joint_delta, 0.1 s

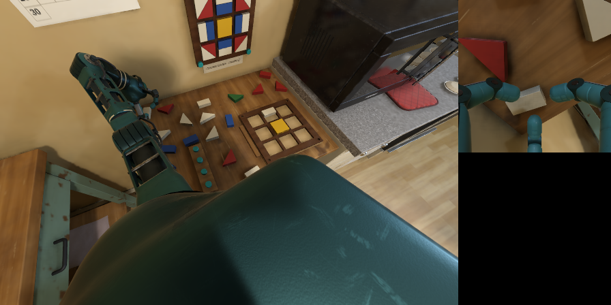R joints 7 64 48 -41 -103 -109, 652 -144 42, -1 -1 -100, 2 100 -1, 40, tips 0 -28 137, 25 14 136, -25 14 136. Torso joints 551. Base. Head -46 62. Camera 75 -46 567, 32 -33 -89, -72 -69 0

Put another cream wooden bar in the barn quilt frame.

R489523425508535546501t500500500i500500500m500500500 B500500500
